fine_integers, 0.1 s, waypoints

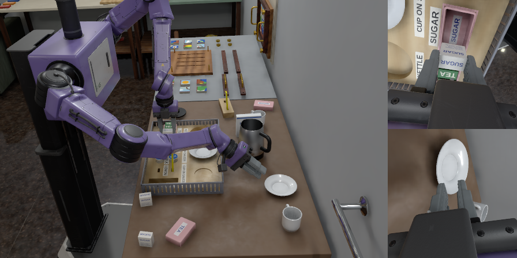R 702 -158 64, 80 -13 -59, 58 -9 81, 18. L 339 28 104, 0 0 -100, -99 -12 0, 40. Base. Camera 651 -1191 937, -14 82 -56, 99 13 -5
70183,-15772,6402,17630,15009,7586,1840,33917,2847,10350,23477,-20827,-14,4026,0,0,0

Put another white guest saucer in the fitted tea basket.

70438,-15586,5009,17651,15044,7615,1920,33828,2889,9473,23525,-20853,38,3820,19,0,-1
